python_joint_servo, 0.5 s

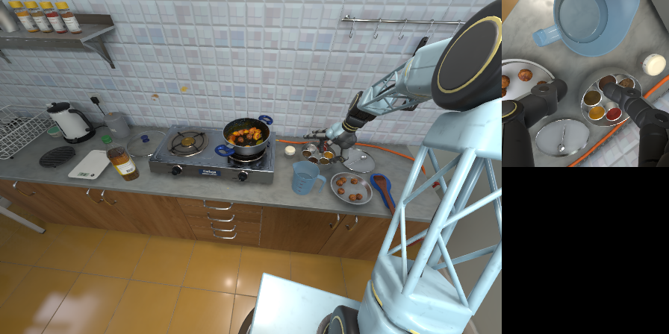R joints 1 27 3 104 13 43 -58, 733 61 223, 12 17 -98, 62 76 21, 44, tips 0 -35 176, 30 125 157, 0 32 178, -30 125 157. Torso joints 516. Base. Head 16 48. Camera 16 225 846, 65 18 -74, 27 -96 0
arm.servo_j([0.019, 0.467, 0.049, 1.817, 0.222, 0.746, -1.016])
arm.gripper.move(0.044)
arm.move_thumb(0.000, -0.035, 0.176)
arm.move_index(0.030, 0.125, 0.157)
arm.move_middle(0.000, 0.032, 0.178)
arm.move_ring(-0.030, 0.125, 0.157)
torso.move(0.516)
base.move(0.000, 0.000, 0.000)
head.move(0.275, 0.832)

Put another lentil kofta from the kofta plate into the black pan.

arm.servo_j([0.095, 0.492, -0.028, 1.871, 0.180, 0.707, -1.000])
arm.gripper.move(0.043)
arm.move_thumb(0.000, -0.034, 0.176)
arm.move_index(0.030, 0.126, 0.156)
arm.move_middle(0.000, 0.033, 0.178)
